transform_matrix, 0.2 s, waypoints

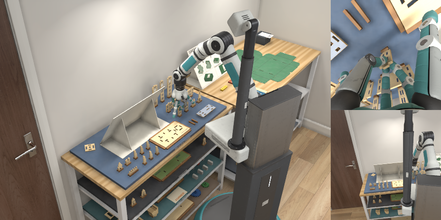R 540 120 82, 0 -1 -100, 95 30 0, 2, tips 0 -7 145, 101 -33 139, 5 8 147, -5 8 147, -101 -33 139. Base. Camera -1073 1237 1461, 69 -43 -58, -54 -84 -1
matrix: -0.299 0.954 0.003 0.540 0.954 0.299 -0.006 0.120 -0.006 0.002 -1.000 0.082; gripper: 0.002; thumb: 0.000 -0.007 0.145; index: 0.101 -0.033 0.139; middle: 0.005 0.008 0.147; ring: -0.005 0.008 0.147; little: -0.101 -0.033 0.139
base: 0.000 0.000 0.000

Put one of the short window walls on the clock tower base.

matrix: -0.299 0.954 0.002 0.540 0.954 0.299 -0.006 0.119 -0.006 0.000 -1.000 0.086; gripper: 0.027; thumb: 0.000 0.022 0.120; index: 0.100 -0.033 0.140; middle: -0.012 -0.017 0.122; ring: 0.012 -0.017 0.122; little: -0.101 -0.033 0.140
